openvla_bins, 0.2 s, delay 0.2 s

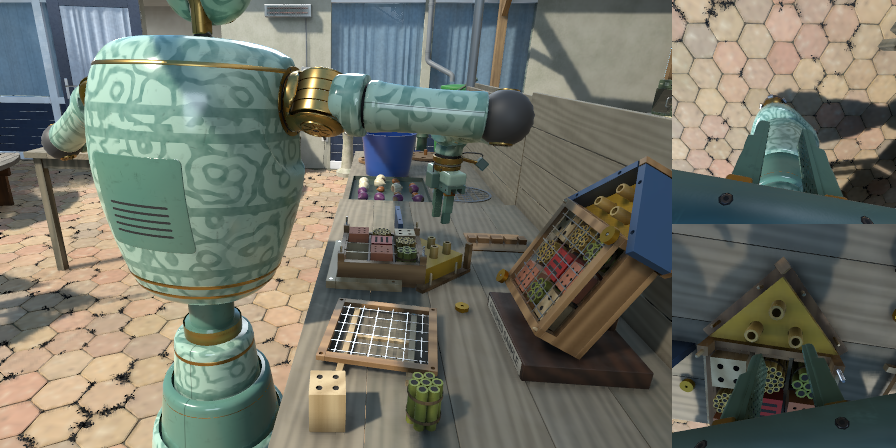R 260 -21 1113, -2 92 39, 27 38 -89, 36. L -462 -117 1345, 0 94 34, 98 -7 20, 29. Base. Camera 514, 1 -94 -34

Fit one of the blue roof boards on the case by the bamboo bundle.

144 130 125 131 156 137 84 128 128 128 128 128 128 68 128 128 128
